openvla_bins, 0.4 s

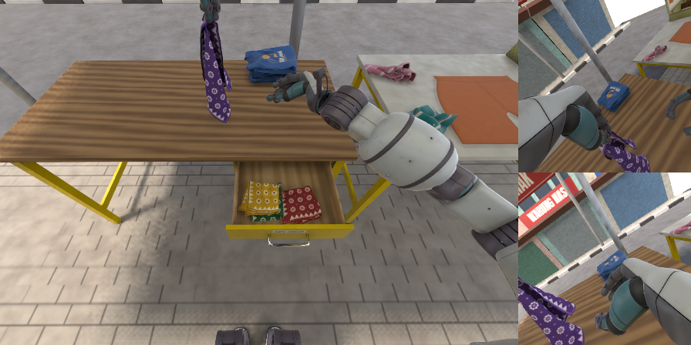R 54 -261 655, -83 -3 56, 38 -76 52, 38, tips 21 28 153, 30 87 155, 6 87 155. L -125 -424 537, 0 56 83, -37 77 -52, 0, tips 18 -47 154, 28 -63 155, 6 -63 154. Base. Head 0 56. Camera 1408, 0 -56 -83

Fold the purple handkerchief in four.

78 113 141 139 138 175 82 128 128 128 128 128 128 128 128 128 128 128 128 128 128 128 0 128 128 128 128 128 128 128 128 128 128 128 128 128 128
